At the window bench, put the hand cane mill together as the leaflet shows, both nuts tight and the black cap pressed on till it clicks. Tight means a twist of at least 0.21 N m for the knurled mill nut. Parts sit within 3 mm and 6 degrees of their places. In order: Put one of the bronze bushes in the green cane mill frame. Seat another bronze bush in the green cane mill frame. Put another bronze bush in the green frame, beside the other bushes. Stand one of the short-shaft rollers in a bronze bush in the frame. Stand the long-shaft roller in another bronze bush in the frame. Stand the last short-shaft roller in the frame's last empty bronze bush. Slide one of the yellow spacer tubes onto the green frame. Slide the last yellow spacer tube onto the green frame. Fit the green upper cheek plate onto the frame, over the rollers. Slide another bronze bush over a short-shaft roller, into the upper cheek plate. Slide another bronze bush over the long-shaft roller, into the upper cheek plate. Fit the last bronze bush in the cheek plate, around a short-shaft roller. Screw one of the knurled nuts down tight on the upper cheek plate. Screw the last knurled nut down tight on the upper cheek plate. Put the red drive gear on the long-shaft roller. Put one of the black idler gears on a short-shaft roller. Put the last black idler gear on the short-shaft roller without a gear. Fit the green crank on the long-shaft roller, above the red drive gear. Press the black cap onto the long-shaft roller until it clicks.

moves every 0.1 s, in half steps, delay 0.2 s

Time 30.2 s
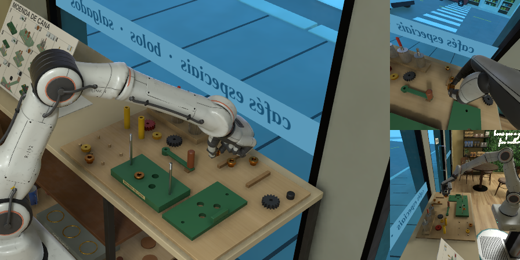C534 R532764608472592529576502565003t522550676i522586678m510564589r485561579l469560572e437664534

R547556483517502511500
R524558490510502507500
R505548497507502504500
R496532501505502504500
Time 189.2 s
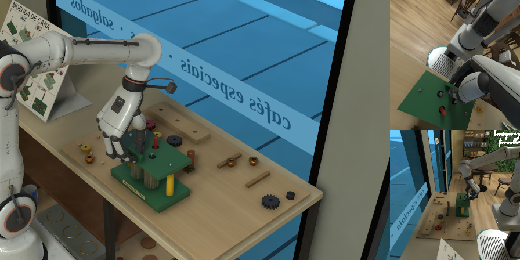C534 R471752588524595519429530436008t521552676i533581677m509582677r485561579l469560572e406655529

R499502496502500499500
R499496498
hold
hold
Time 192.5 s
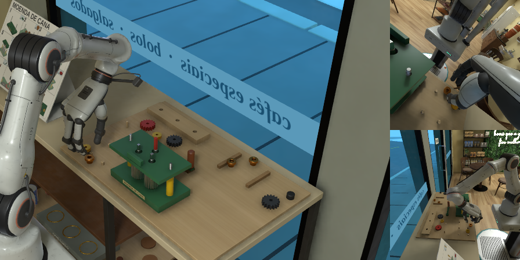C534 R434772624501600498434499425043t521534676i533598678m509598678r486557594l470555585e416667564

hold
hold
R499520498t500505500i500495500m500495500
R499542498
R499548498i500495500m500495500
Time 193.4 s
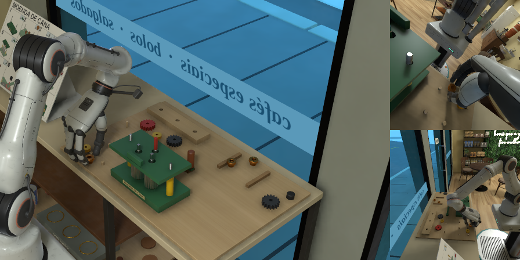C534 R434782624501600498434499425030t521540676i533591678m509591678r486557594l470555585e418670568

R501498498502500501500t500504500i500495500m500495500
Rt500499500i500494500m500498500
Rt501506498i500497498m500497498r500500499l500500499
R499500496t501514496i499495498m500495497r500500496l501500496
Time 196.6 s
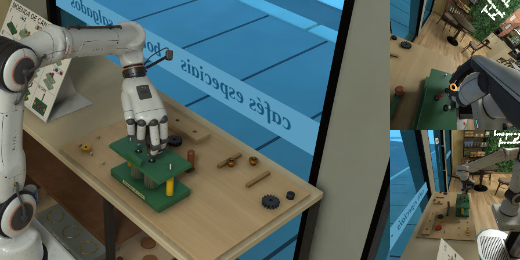C534 R483746590500600499538499408020t522544676i533586678m509586678r486561580l469559573e409656535

hold
R500500500496500499500
R501500502494500498500
R501504502
R501508498
R499512496
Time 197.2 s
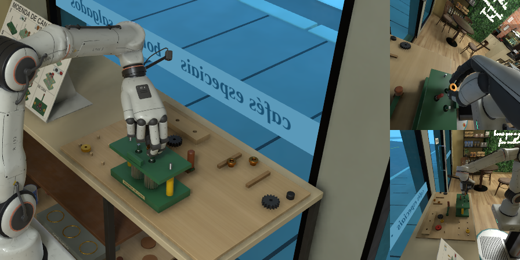C534 R483746590501600497538497408020t522544676i533586678m509586678r486561580l469559573e409657537

R499514498
R495520496505500489500
R491526495511500478500
R493520496508500481500
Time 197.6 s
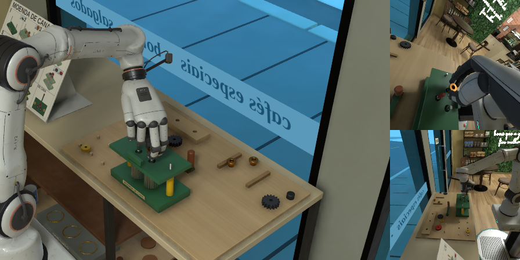C534 R483748590501600497538496408020t522544676i533586678m509586678r486561580l469559573e410657537

R497510497
R499504498
R497502497499500502500
R501500498498500508500
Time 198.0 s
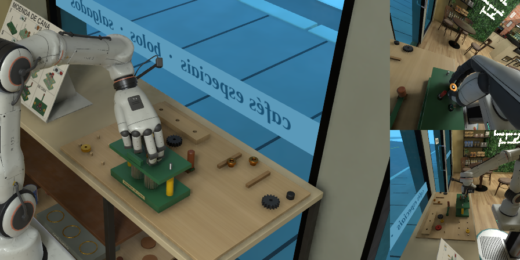C534 R483753590513599501538496408020t522544676i533586678m509586678r486561580l469559573e407656534

R504502499496500513500
R508504500495500515500
R506504502494500515500
hold
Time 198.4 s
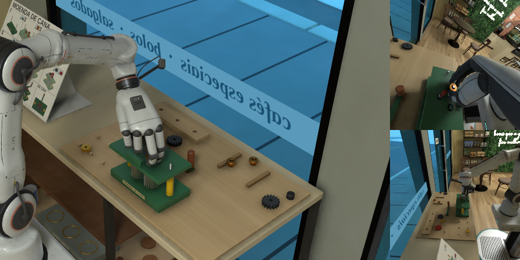C534 R482753590507600500538497408020t522544676i533586678m509586678r486561580l469559573e408656536

hold
hold
hold
R501498498t501513497i499493498m499493498
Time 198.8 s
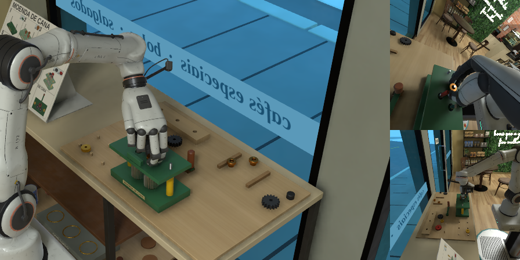C534 R483754590501600497538497408020t521545676i533586678m509586678r486561580l469559573e411657539

Rt500504499i500498499m500498499
Rt500499500i500501500m500501500
Rt500499500i500502500
R501498498t500498500i500502500m500502500
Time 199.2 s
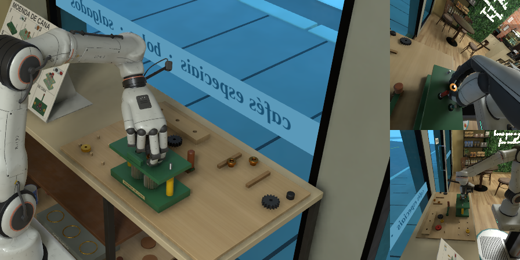C534 R483754590501600497538497408021t521544676i534586678m509586678r486561580l469559573e411657539

Rt500498500i500502500m500502500
Rt500497500i500502500m500503500
Rt500499500i500504500m500504500r500498503l500499502
R499494498m500504500r500499505l500499505
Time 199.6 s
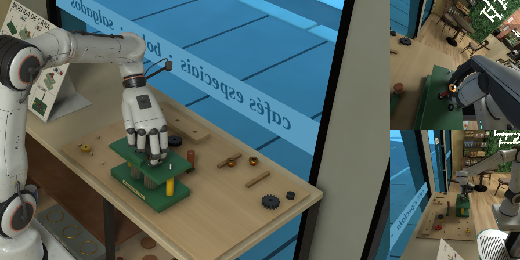C534 R483754590501600497538497408026t521542676i534589678m509589678r486561580l469559573e411657539

R499472498t500494500i500508500m500508500r500496507l500498505
R501448498r500498508l501498508
R501426498500494500500r500500505
R508418502500490500500r500500506l500500504
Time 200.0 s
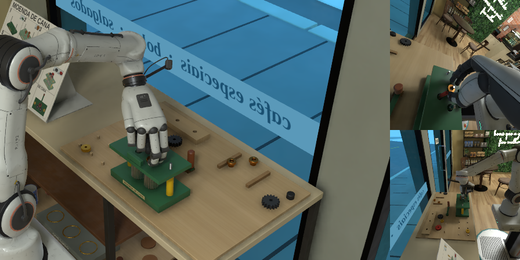C534 R483751590501600497538497408033t521539676i534593678m509594678r486559585l469558577e410657538

R540442518500484500500r500500503l501500502
R577480537499480502500r500500503
R597518547499478502500r500500502l501499501
R601540547502480501500l500499501
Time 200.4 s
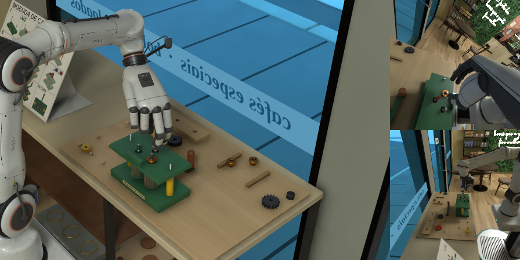C534 R486736592502600497545497411043t521534676i534598678m509599678r486557592l469557583e409656536

R597550545502482499500
R597552545503482497500
R595552545503482497500
R597552545503482497500
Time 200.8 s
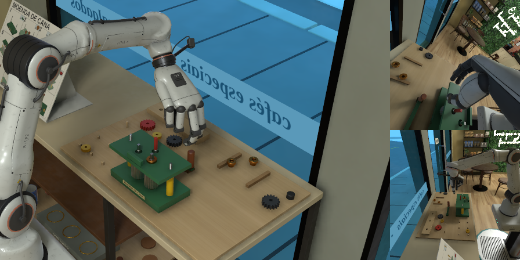C534 R507743602499600497558498418043t521534676i534598678m509599678r486557594l469555584e421662548

R595552545505482497500
R593552544506482495500
R598552544504482495500
R595552545503482497500
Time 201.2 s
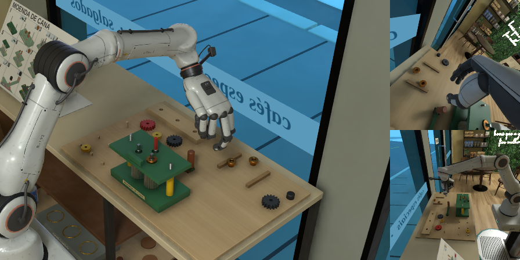C534 R527755612499600497568499426043t521534676i534598678m509599678r486557594l469555584e434671559

R593552544505482497500
R588548541505482497500
R566536530503488497500
R540522518503492497500
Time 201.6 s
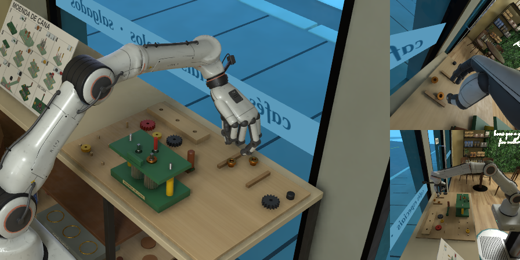C534 R545764621499600497576499435043t521534676i534598678m509599678r486557594l469555584e447685569

R524512511
R517508505503496497500
R510504503
R504500501
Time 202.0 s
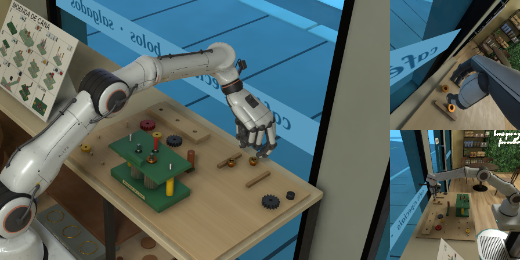C534 R558772627499600498581500441043t521534676i534598678m509599678r486557594l469555584e454695573

hold
R501500498
hold
hold
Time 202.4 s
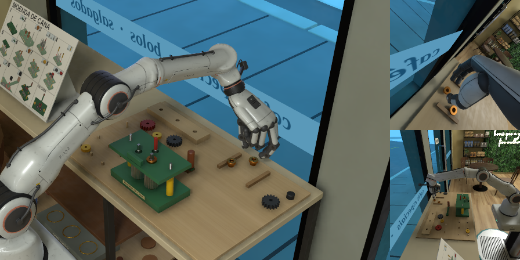C534 R560772628500600499582500442043t521534676i534598678m509599678r486557594l469555584e454696573

R498522499t500502500i500497500m500497500
R498544501t500504500i500495500m500495500
R498550501i500495500m500495500
R500538500t500503500i500495500m500494500
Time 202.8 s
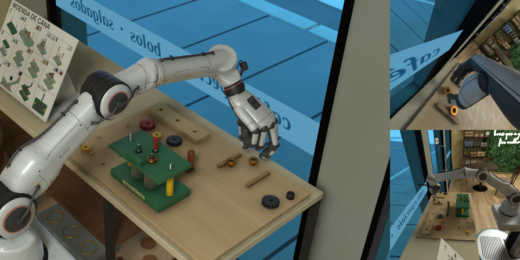C534 R560774628500600499582500442042t521534676i534598678m509598678r486557594l469555584e455696573

R499520498t500503500i500495500m500494500
R499508498t500503500i500495500m500494500
Rt500503500i500495500m500494500
Rt500504500i500495500m500494500
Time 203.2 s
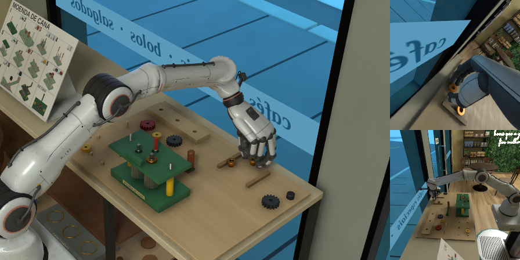C534 R560783628500600499582500442031t521539676i534591678m509591678r486557594l469555584e455699574

Ri500495500m500494500
Rt500499500i500495500m500500499
Rt500504499i499498499m500497498r500500499l501500500
Rt501512497i499496498m499494497r500500496l501501498
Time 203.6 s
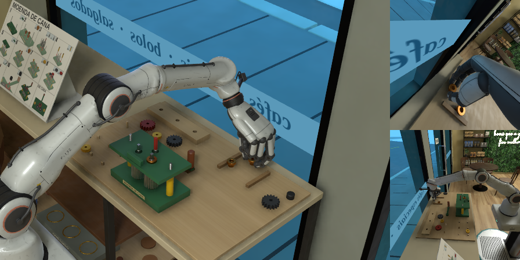C534 R560783628500600499582500442023t521541677i534585678m509585679r486557594l469555584e455699574

Rt502516497i499496498m499493498l501501496
Rt501514497r500500496
R499494498i499494499r500500496l501501496
R499470498i499494498m500493497r500500496l501501497
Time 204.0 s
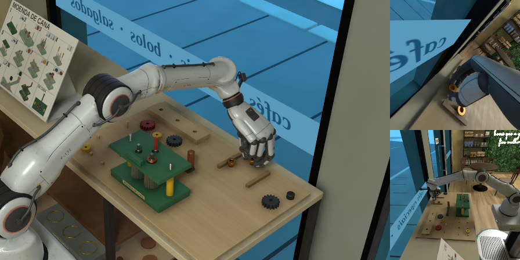C534 R560783628500600499582500442021t521542676i534584678m509584678r486557591l470556582e455699574

R493444496r500500496l501501497
R465428485t501513497i498493498r500501496l500501497
R430428475i499494498r499501496l500501497
R410432467500498500500t501514496r499501496l500501497
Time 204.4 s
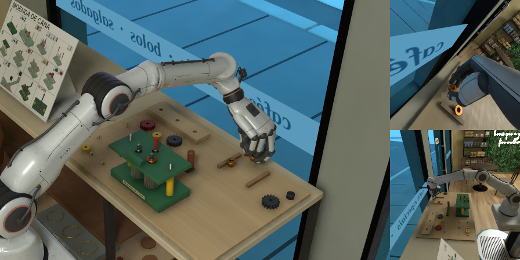C534 R559777628500600499582499442020t521542676i534584678m509584678r486557586l470557578e454697573

R402438465t501516496i499493498m500492497r499501497l500501497
R400444464499498502500t501518495i498492497m500491496r500501497l500501497
R400446464i498491497r500502498
R399446462498498501500
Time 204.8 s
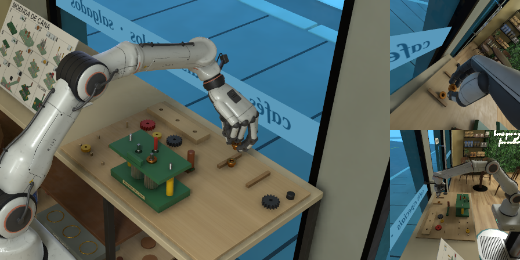C534 R542763622501600500582499443020t521543676i534584678m509584678r486558582l469559574e441677564

R399446462t502518495r499502499
R400446464
R400446464499498504500
R401446462
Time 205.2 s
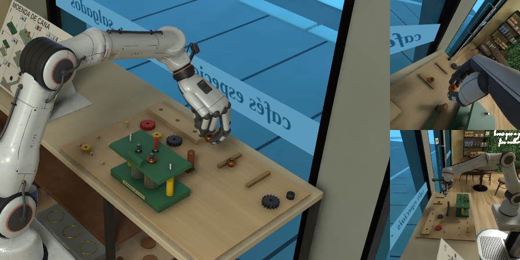C534 R521752615502600500583498444020t521543676i534584678m509584678r486560580l469559572e424663551

R401446462
R398450464497498503500
R402460465
R435488474
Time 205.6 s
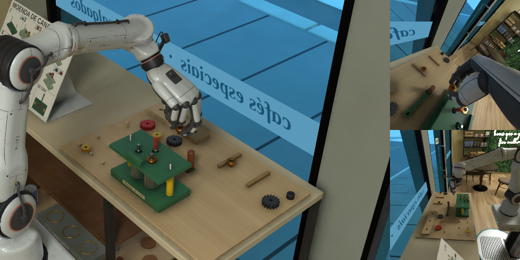C534 R500740607502600501584499445020t521543676i534584678m509584678r485560579l469560572e410657536

R470516487498500506500
R491526495
R494520498t502515496i498493498m499492497
R496510499t502514496i499494498m499493497
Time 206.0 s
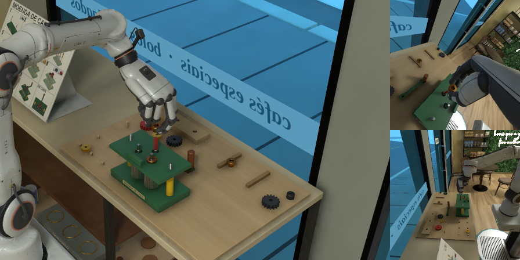C534 R485737602502600500584499446020t521543676i534584678m509584678r485560579l469560572e402655527

R499504498t501513496
Rt501513497
hold
hold
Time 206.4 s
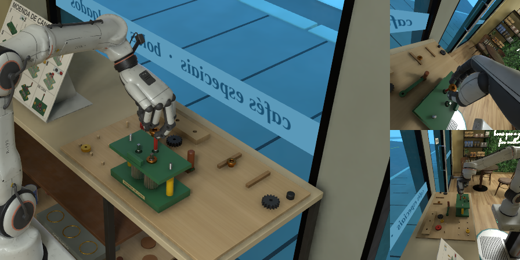C534 R484740602500600499584500446020t521543676i534584678m509584678r485560579l469560572e403655527

R501498496499500498500
R503498497497498495500
R503504497
R501510498501500498500
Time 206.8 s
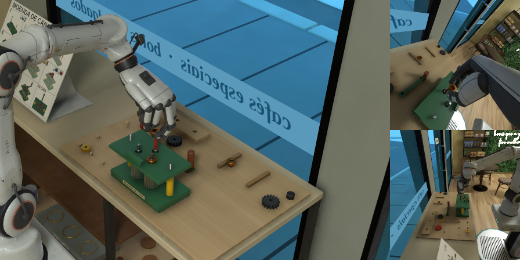C534 R485740601501600499584499446020t521542677i534584678m509584678r485560579l469560572e403655527

R501512498
R498512499
R500518500495500503500
R502524501493500504500
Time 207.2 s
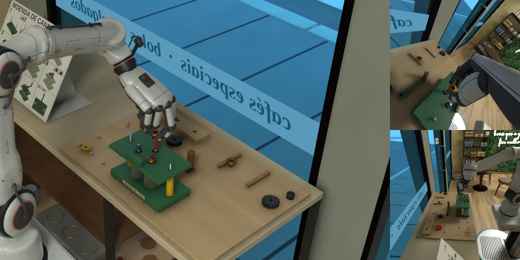C534 R485742601503600498585497447020t521542677i534584678m509584678r485560579l469560572e403655528

R504528501490500505500
R502528501492500506500
R502528501492500506500m500494498
R502526501493500504500
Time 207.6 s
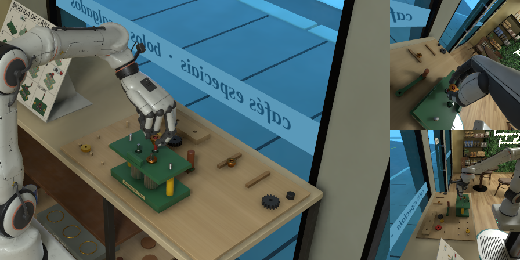C534 R485747601500600493585496447020t521542677i534584678m509584678r485560579l469560572e405655532

R500518500495500503500
R498510499
R500504500
hold
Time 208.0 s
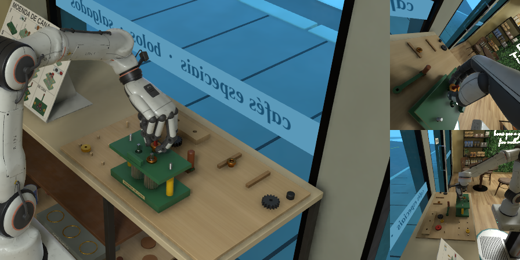C534 R485752602497599488585496447020t521543677i534584678m509584678r485560579l469560572e408656537

R501500498506500495500
R497500495512500493500
R496500493515500492500
R497502491513500491500
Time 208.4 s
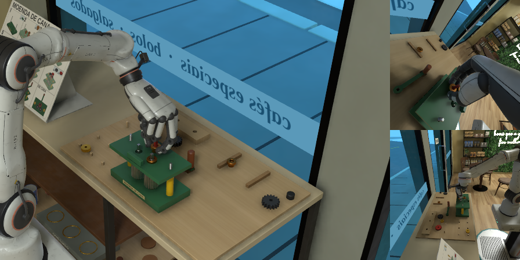C534 R486753602497599489585496447020t521543677i534584678m509585679r485560579l469560572e408656537

R498502493508500494500
hold
hold
R498498499t501510498i499495499m500495498
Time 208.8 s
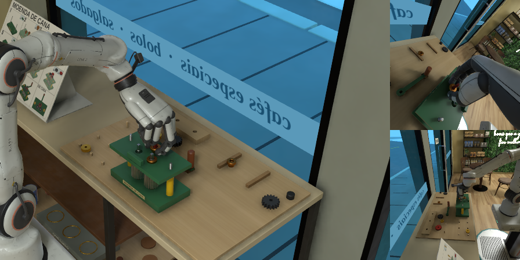C534 R485754601503600498585496447020t521543677i534584678m509585678r485560579l469560572e405655531

Rt500503499i500498499m500498499
R501498498t500499500i500501500m500501500
Rt500499500i500501500m500501500
Rt500498500i500502500m500502500
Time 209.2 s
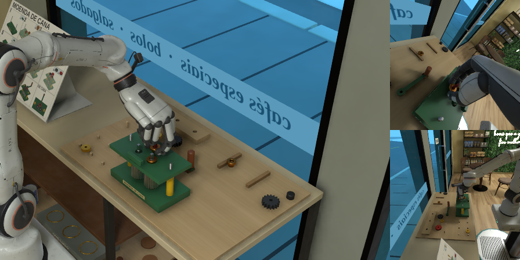C534 R485754601503600498585496447021t521542677i534584678m509585679r485560579l469560572e405655531

Rt500498500i500502500m500502500
Rt500496500i500506500m500506500r500499502l500499502
Rt500498500m500506499r501496504
Rt501501500i499504500r500498509l501497507
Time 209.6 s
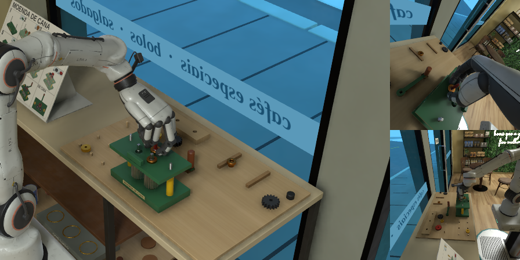C534 R485754601503600498585496447026t521540677i535587678m509587679r485560579l469560572e405655531

R499486498r500499506l501498504
R499458498r500500504l501498507
R501438498t500501500r500500503l501499506
R501436498
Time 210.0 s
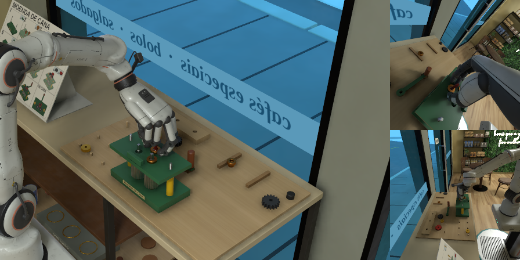C534 R485753601503600498584496447032t521539677i534592678m509593678r486558587l469557578e404655530

R501452498r500500503
R500476500r500500503l500500501
Rr500500503
hold
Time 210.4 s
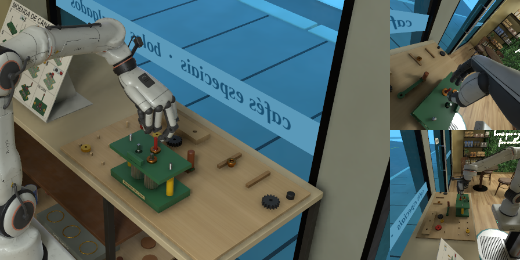C534 R485740601503600498584496447031t521540677i534592678m509593678r486557590l470556584e403655527

hold
Rt500499500i500503500m500499500r500500501
Rt500489502i499515503m499489492
Rt500470503i497533504m498474470
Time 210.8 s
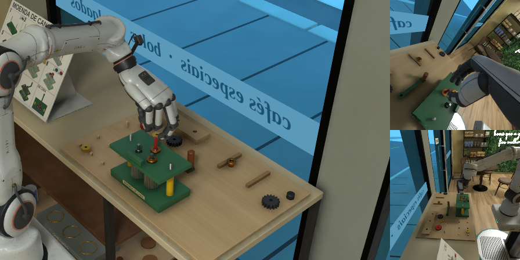C534 R485740601503600498584496447031t521540677i534592678m509593678r486557593l469556584e403655527

Rt500456500i495544500m499471447
Rt500457497i491535496m502483443
Ri492523495m501498464
Rt500487497i493511497m501500483
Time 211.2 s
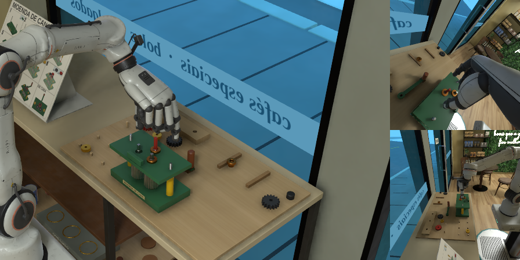C534 R485740601503600498584496447062t521512680i531625682m507566646r486557594l469556584e403655527

Rm500499493
hold
R504500499500496500500t500507501i500497501
R523510507500486500500t500511502i500492502
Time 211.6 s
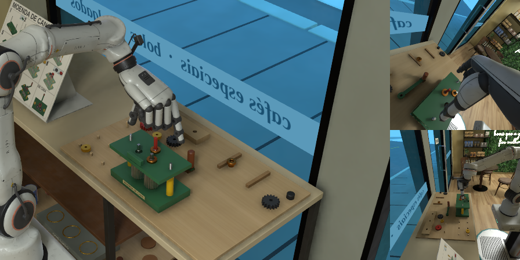C534 R485740601503600498584496447099t521485675i521648676m509562606r486557594l469556584e403655527

R544520515502474501500t500513501i500488501
R553524520502468501500t500512500i500490500
R554522520502466501500t500510500i500493499
R554524520502466501500t500511499i500492499
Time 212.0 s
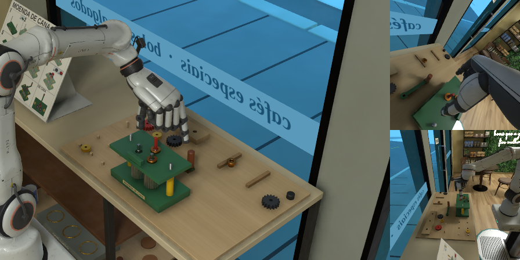C534 R491743604502600498591497458080t521497677i521636679m509562605r486557594l469556584e404655528

R556524521502464499500t500512500i500489500
R554522520502466499500t500511500i500489500
R554522520502466499500t500511500i500488500
R554522520503466497500t500510500i500488500
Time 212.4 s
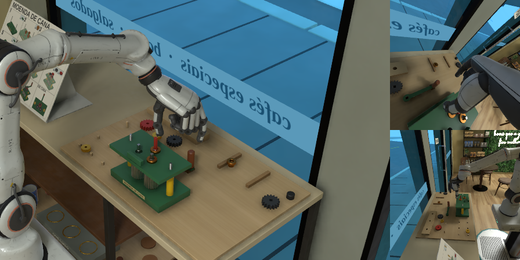C534 R502748608501600498598499480063t521510676i521626678m509562605r486557594l469556584e407656531

R555524518503466497500t500509500i500488500
R555524518502466499500t500509500i500488500
R554522520502466499500t500509500i500488500
R554522520505466497500t500509500i500495500
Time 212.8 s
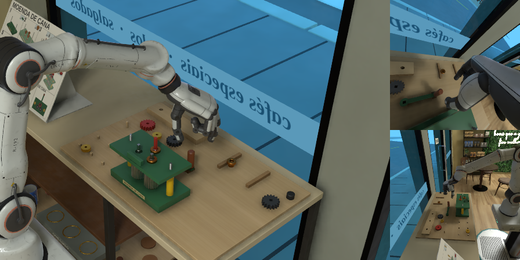C534 R515754613500600498600500509041t521523677i521609678m509562605r486557594l469556584e413657535

R554522520504466499500t500503500i500495500
R553522520502464499500t500503500
R551522519502462499500i500495499r500500499l501500500
R547522516502464499500t501508498i501490498m500501497r500500496l501500497
